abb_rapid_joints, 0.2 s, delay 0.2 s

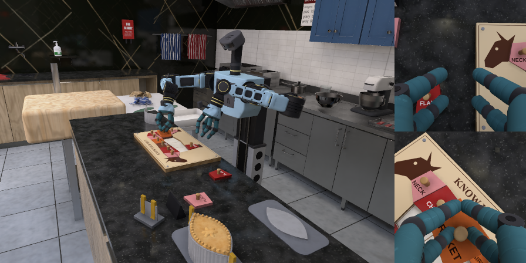R joints 87 25 -86 99 -107 63 -62, 527 50 127, 37 42 -83, 75 -66 0, 0, tips 19 -6 131, 19 7 131, -19 14 131, -19 -12 132. L joints 106 86 -90 128 -96 83 -48, 449 329 182, 43 0 -90, 0 -100 0, 27, tips 19 21 132, 19 -22 132, -19 -22 131, -19 22 131. Torso joints 786. Base. Camera 1043 1321 612, -46 -82 -34, -88 48 3
T_ROB_R: MoveAbsJ [87.2,25.0,-85.7,98.7,-107.4,63.1,-61.6], vmax, fine, tool0;
T_ROB_R: g_MoveTo 0.0;
T_ROB_R: Set_thumb [18.6,-5.5,130.9];
T_ROB_R: Set_index [18.6,7.4,130.8];
T_ROB_R: Set_middle [-18.6,13.7,131.1];
T_ROB_R: Set_ring [-18.6,-12.5,131.6];
T_ROB_L: MoveAbsJ [105.8,86.4,-90.3,127.8,-96.5,82.5,-48.4], vmax, fine, tool0;
T_ROB_L: g_MoveTo 27.4;
T_ROB_L: Set_thumb [18.6,21.4,131.6];
T_ROB_L: Set_index [18.6,-22.2,131.6];
T_ROB_L: Set_middle [-18.6,-21.7,131.3];
T_ROB_L: Set_ring [-18.6,21.9,131.1];
Set_torso [786.2];
Set_base [0.0,0.0,0.0];

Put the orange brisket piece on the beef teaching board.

T_ROB_R: MoveAbsJ [84.5,18.6,-89.3,102.7,-110.5,59.9,-60.8], vmax, fine, tool0;
T_ROB_R: Set_thumb [18.6,-3.0,130.0];
T_ROB_R: Set_index [18.6,3.5,129.1];
T_ROB_R: Set_middle [-18.6,8.0,129.4];
T_ROB_R: Set_ring [-18.6,-6.2,129.5];
T_ROB_L: MoveAbsJ [106.0,86.1,-90.2,127.7,-96.3,82.8,-48.3], vmax, fine, tool0;
T_ROB_L: g_MoveTo 27.3;
T_ROB_L: Set_thumb [18.6,21.5,131.6];
T_ROB_L: Set_index [18.6,-22.3,131.5];
T_ROB_L: Set_middle [-18.6,-22.3,131.3];
T_ROB_L: Set_ring [-18.6,22.0,131.0];
Set_torso [784.6];
Set_base [0.1,-0.2,0.0];
